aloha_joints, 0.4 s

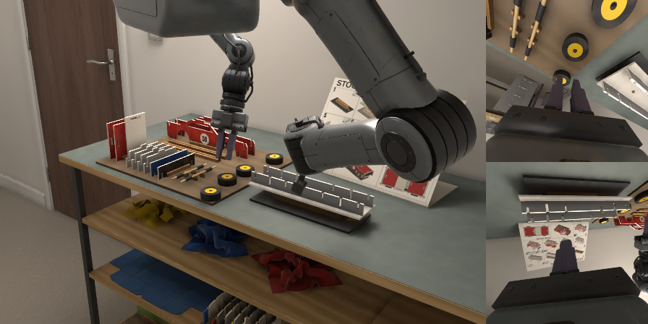R joints 21 45 -94 120 33 -34 29, 318 -19 181, 62 55 -56, -67 75 0, 0. L joints 62 65 -112 108 -53 -2 -4, 228 309 105, -31 -24 -92, 74 -67 -8, 18. Torso joints 750. Base. Camera -360 -893 610, 44 82 -37, 88 -47 0
[1.075, 1.129, -1.957, 1.878, -0.919, -0.042, -0.070, 0.19, 0.361, 0.786, -1.649, 2.093, 0.573, -0.593, 0.498, 0.00, 0.750, 0.000, 0.000, 0.000]

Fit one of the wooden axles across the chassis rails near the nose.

[1.095, 1.183, -2.020, 1.784, -0.980, 0.073, -0.491, 0.19, 0.361, 0.785, -1.649, 2.091, 0.574, -0.592, 0.498, 0.00, 0.750, 0.000, 0.000, 0.000]
